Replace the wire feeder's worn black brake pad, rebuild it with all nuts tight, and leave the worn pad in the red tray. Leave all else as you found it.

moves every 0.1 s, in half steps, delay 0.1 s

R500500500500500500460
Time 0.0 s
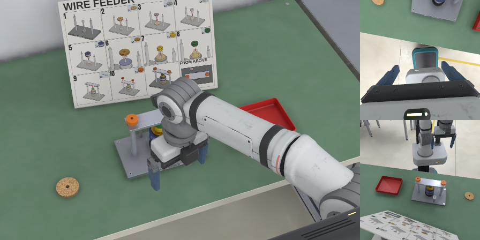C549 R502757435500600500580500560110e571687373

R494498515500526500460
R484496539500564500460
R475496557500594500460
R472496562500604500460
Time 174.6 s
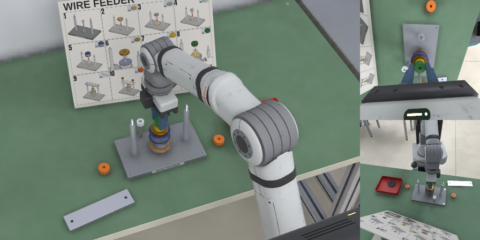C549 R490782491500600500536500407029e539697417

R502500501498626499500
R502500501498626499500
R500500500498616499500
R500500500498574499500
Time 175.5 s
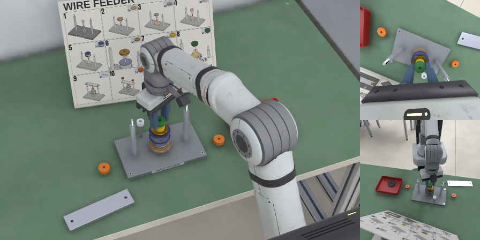C549 R490782491500600500432500427029e539697417

hold
hold
R500502500
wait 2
R500500500500450500510
R500500500500400500508
R500500500500378500500
R500500500500376500500
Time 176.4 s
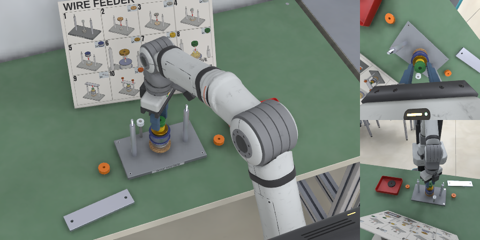C549 R490782491500600500471500404038e539697417

R500500500500376500500
R500500500500376500500
R501500498500374500500
R501500498500374500500
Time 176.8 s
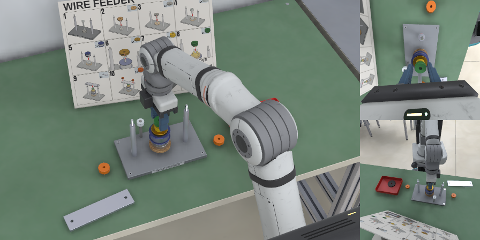C549 R490782491500600500556500417037e539697417

R500498500498376499500
R500498500498376499500
R500500500500376500500
R500500500499376502500
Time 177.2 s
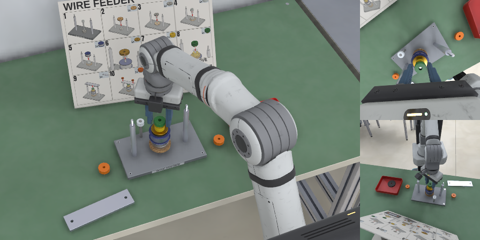C549 R490782491500600499600500492037e539697418

R500500500500376500500
R500500500500376500500
R500498500500374500500
R502498501500374500500
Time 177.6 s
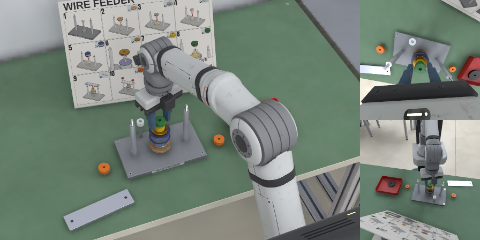C549 R489782491500600500569500573037e539697417

R502500501500376500500
R501500498500376500500
R500500500500376500500
R500500500500376500500
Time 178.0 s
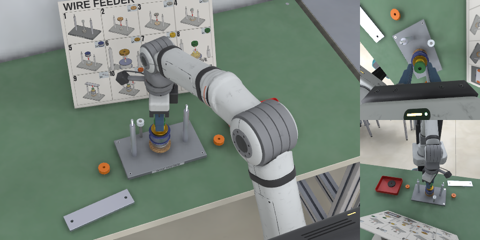C549 R490782491500600500486500599037e539697417

R500500500500376500500
R500500500500374500500
R500500500499374502500
R500500500499376502500
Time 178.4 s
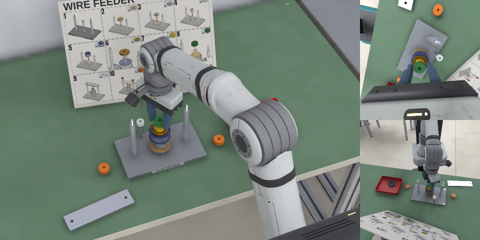C549 R490782491500600500414501551037e539697418

R500498500500376500500
R500498500500384500500
R500500500500426500500
R500500500500470500500
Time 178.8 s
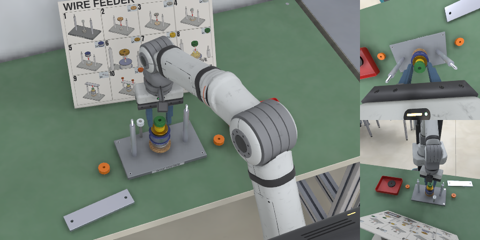C549 R490782491500600499405500470037e539697418

hold
hold
R500500500500550500481
R501500498502600501500
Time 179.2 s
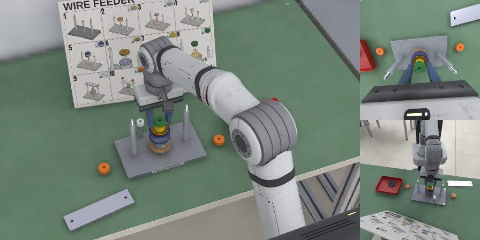C549 R490782491501600499406500465037e539697418

R501500498502624501500
R501498498500624500500
R498498499498626499500
R498498499500626500500
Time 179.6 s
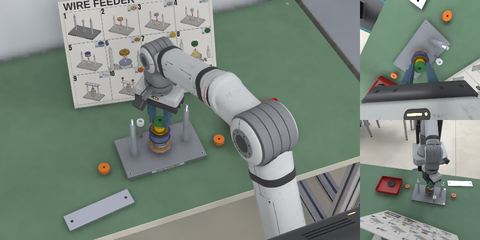C549 R490782491500600500414500551029e539697417

R498498499500624500500
R498500499500624500500
R498500499500626500500
R498500499500626500500
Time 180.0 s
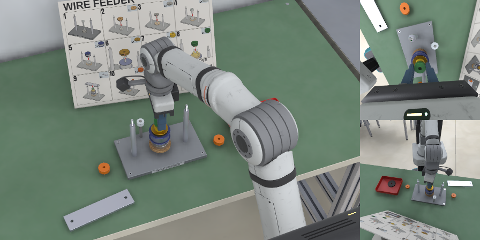C549 R490782491500600500486500599029e539697417

R497500501500624500500
R497500501500624500500
R497500501500624500500
R499500502500624500500
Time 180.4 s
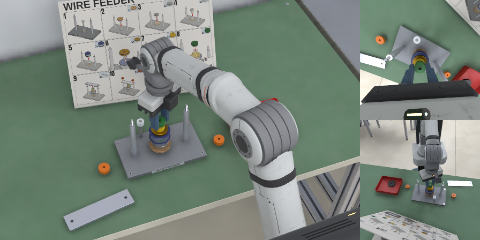C549 R490782491500600500569500573029e539697417

R499500502500624500500
R499500502500626500500
R499500502500626500500
R499500502500624500500
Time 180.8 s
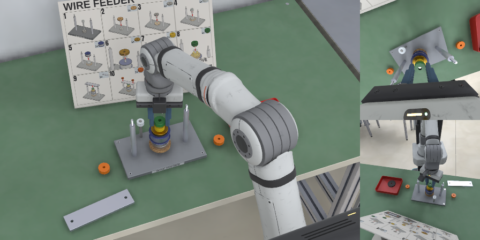C549 R490782491500600500600500492029e539697417

R499500502500624500500
R499500502500624500500
R499500502500626500500
R500500500500626500500
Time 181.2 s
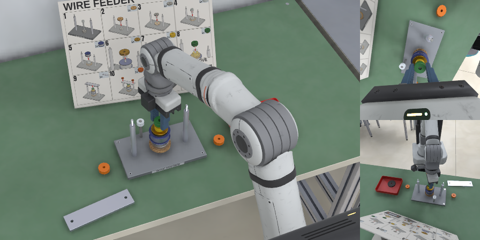C549 R490782491500600500556500417029e539697417

R500500500500624500500
R500500500500624500500
R500500500500624500500
R500500500500616500500
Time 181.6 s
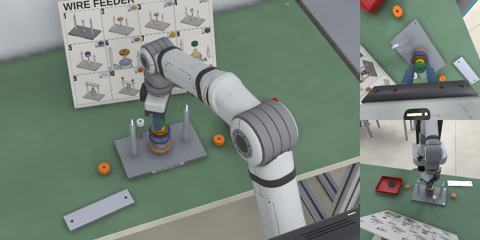C549 R490782491500600500481500402029e539697417

R500500500500576500500
hold
hold
hold
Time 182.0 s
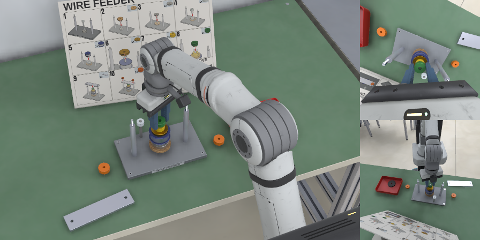C549 R490782491500600500432500426029e539697417

R500498500500450500510
R500498500500402500508
R500498500500378500500
R500500500500376500500
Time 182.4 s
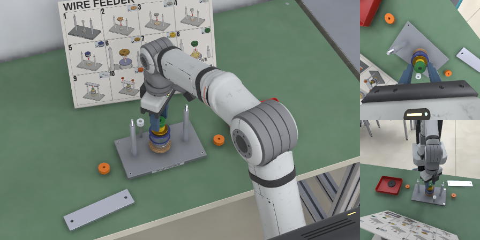C549 R490782491500600500470500405039e539697417

R500500500500374500500
R501500498500376500500
R501498498500376500500
R500498500500376500500
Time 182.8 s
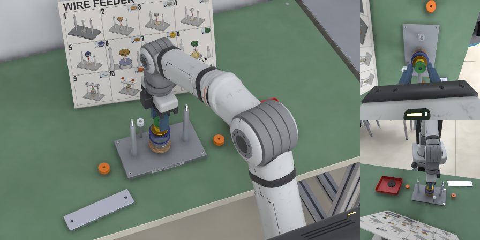C549 R490782491500600500546500411037e539697417

R500500500498376499500
R500500500498376499500
R500500500500374500500
R500500500502374501500
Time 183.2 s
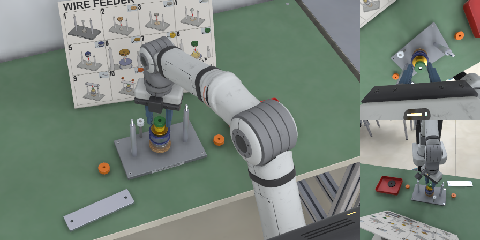C549 R490782491500600499598500480037e539697418

R500500500500376500500
R500500500500376500500
R500500500500376500500
R503498499500376500500
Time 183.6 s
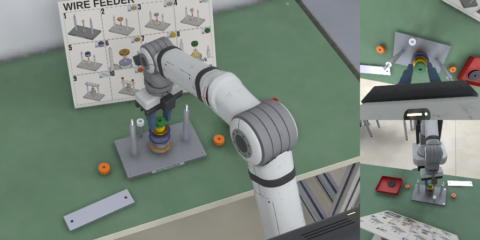C549 R489782491500600500569500573037e539697417

R500498500500376500500
R500500500500374500500
R500500500500374500500
R500500500500376500500
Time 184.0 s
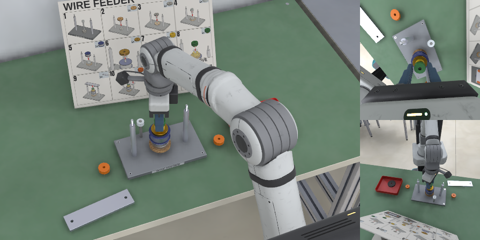C549 R490782491500600499486501599037e539697417

R500500500500376500500
R500500500500376500500
R500498500500376500500
R500498500500376500500
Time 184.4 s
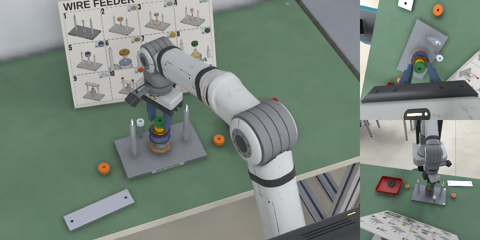C549 R490782491500600499414501551037e539697418

R500500500500376500500
R500500500499384502500
R500500500499424502500
hold
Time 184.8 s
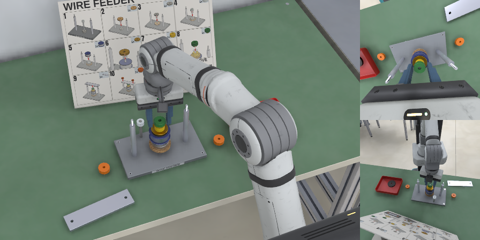C549 R490782491500600499404500471037e539697418

hold
R500500500502500501500
hold
R501498498500500500500
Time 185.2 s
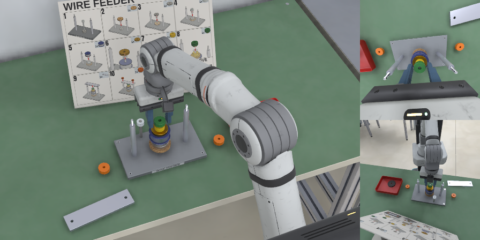C549 R490782491500600500406500465037e539697418

hold
hold
R500500500500550500481
R500500500500600500500
R502500501500622500500
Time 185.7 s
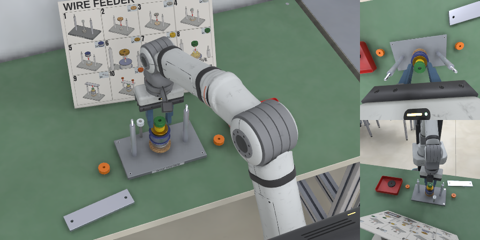C549 R490782491500600500403500477037e539697417

R502500501500624500500
R500500500500624500500
R500500500500624500500
R498500499500624500500
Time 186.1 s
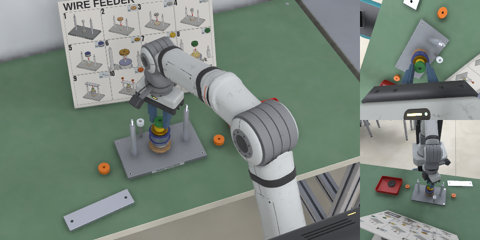C549 R490782491500600500420500561029e540697417

R498500499498626499500
R498500499498626499500
R497500501500624500500
R497500501500624500500
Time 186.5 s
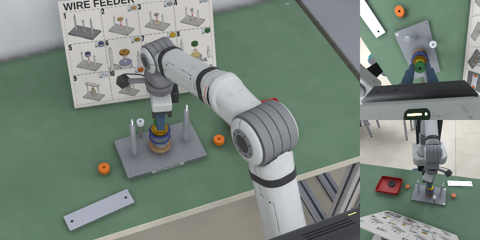C549 R490782491500600500498500600029e539697417

R499500502500624500500
R499500502500624500500
R499500502500626500500
R499500502500626500500
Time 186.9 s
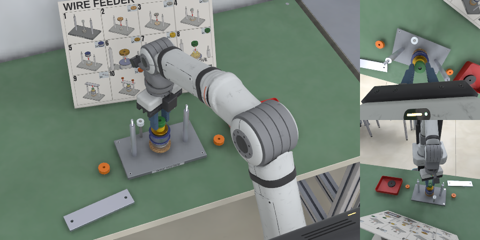C549 R490782491500600500576500565029e539697417

R499500502500624500500
R499500502500624500500
R499500502500624500500
R499500502500626500500
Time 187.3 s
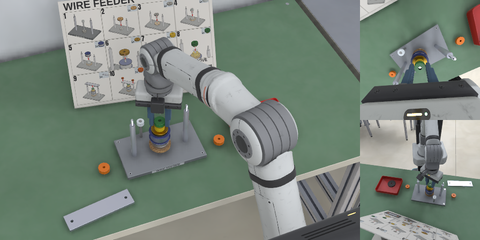C549 R490782491500600500598500481029e539697417

R499500502500626500500
R499500502500624500500
R499500502500624500500
R499500502500626500500
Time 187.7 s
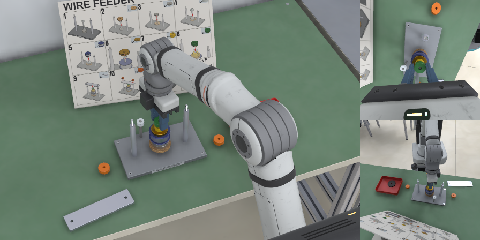C549 R490782491500600500547499412029e539697418

R500500500500626500500
R500500500500624500500
R500500500500616500500
R500500500500576500500
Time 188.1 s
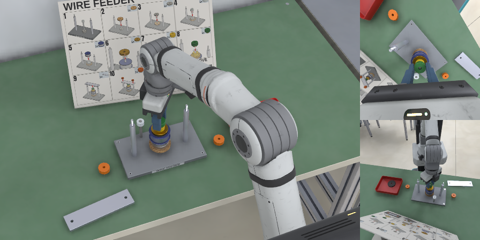C549 R490782491500600499460499408029e539697418

hold
hold
R500500500500500500500
hold
R500500500500492500510
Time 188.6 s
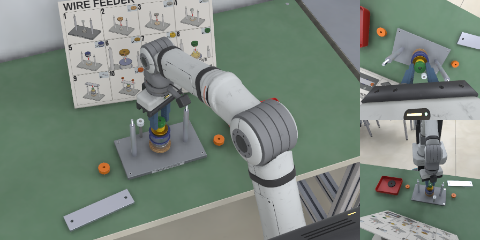C549 R490783491500600499432500427029e539697418

R500500500500450500508
R500500500500406500500
R500498500500380500500
R500498500500376500500
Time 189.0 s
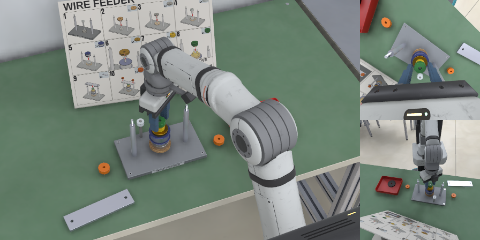C549 R490783491500600499460500408037e539697418

R500500500500376500500
R500500500500376500500
R500500500500374500500
R500498500500374500500
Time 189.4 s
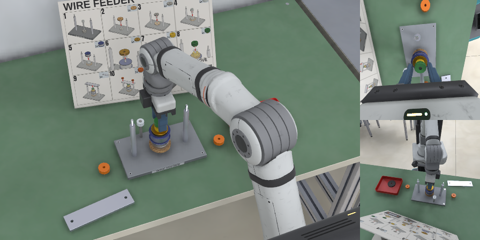C549 R490783491500600500546500411037e539697418

R501500498500376500500
R501500498500376500500
R500500500498376499500
R500498500498376499500
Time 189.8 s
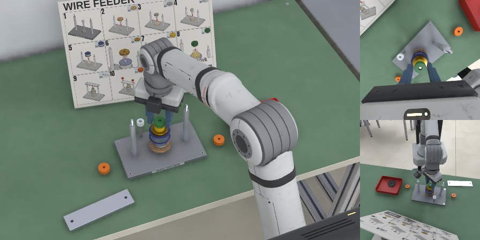C549 R490783491500600500598500481037e539697417

R500500500500376500500
R502500501499376502500
R502500501500376500500
R500500500500374500500
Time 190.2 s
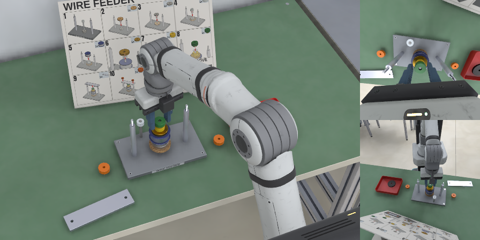C549 R490782491500600500576500564037e539697418

R499498497500374500500
R500498500500376500500
R500500500500376500500
R500500500500376500500
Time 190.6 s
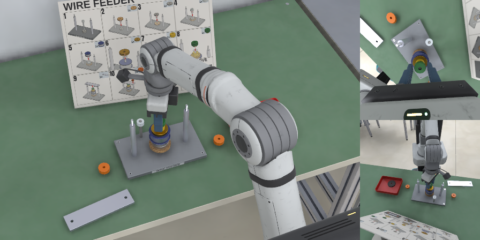C549 R490782491500600499508501600037e539697418

R500500500500376500500
R500500500500376500500
R500500500500374500500
R500500500500374500500
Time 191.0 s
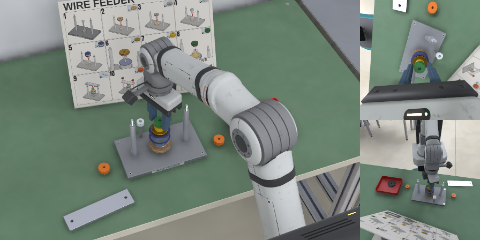C549 R490783491500600499421501561037e539697418

R500498500500376500500
R500498500499384502500
R500500500499426502500
R502500501500470500500
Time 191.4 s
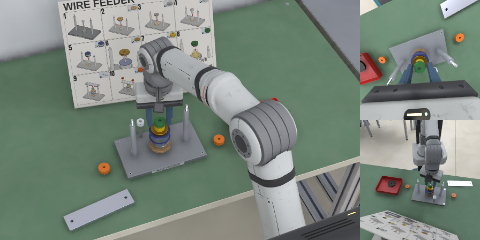C549 R489782491500600499403500478037e539697418

hold
hold
R501500498500550500481
R501500498500596500500
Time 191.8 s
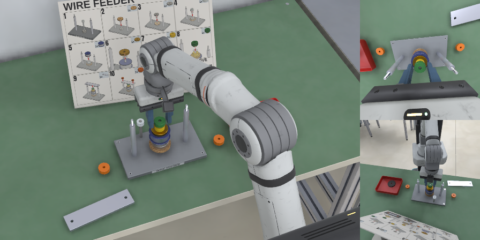C549 R490782491500600499406500465037e539697418

R500500500500618500500
R500500500500620500500
R500500500500620500500
R500500500500620500500
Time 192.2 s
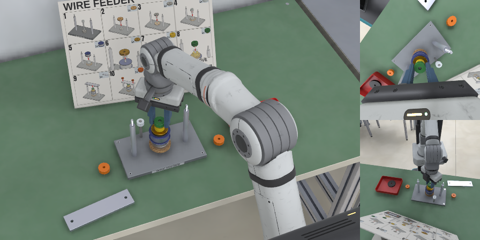C549 R490783491500600499408500539028e539697418

R500500500500620500500
R500500500501620498500
R500500500501620498500
R500500500500620500500
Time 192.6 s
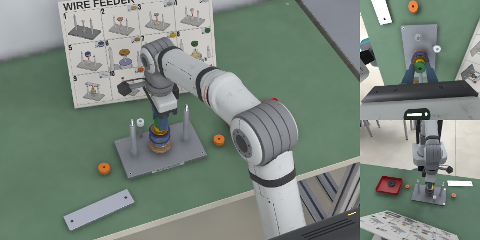C549 R490783491500600499469500595028e539697418

R500500500500620500500
R500500500500620500500
R500500500500620500500
R499500502500620500500
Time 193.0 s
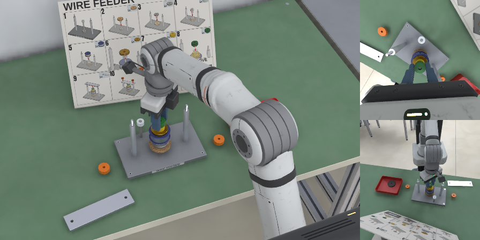C549 R490783491500600500543500590028e539697417

R499500502500620500500
R499500502500620500500
R499500502500620500500
R500500500500620500500
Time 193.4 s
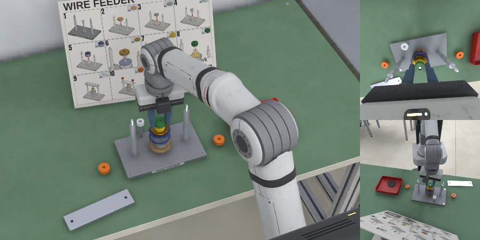C549 R490783491500600500599500516028e539697417

R500500500500620500500
R500500500500620500500
R500500500500622500500
R500500500500616500500
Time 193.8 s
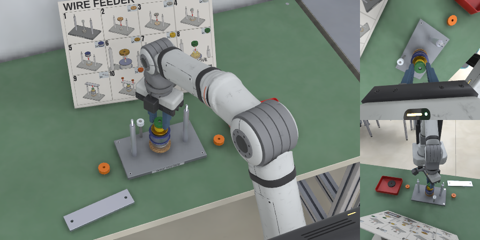C549 R490783491500600500578500437030e539697417

R500500500500576500500
R500500500500532500500
hold
hold
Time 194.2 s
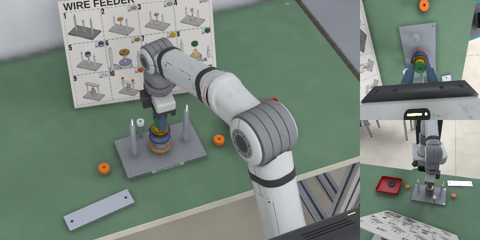C549 R490783491500600500534500406029e539697417

R500500500500502500511
hold
hold
hold
hold
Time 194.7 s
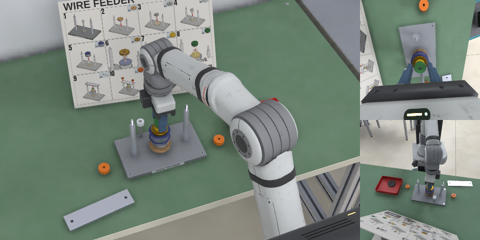C549 R490783491500600500534500406039e539697417

hold
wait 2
R496466495500498500519
R491436486
R476424465500496500500
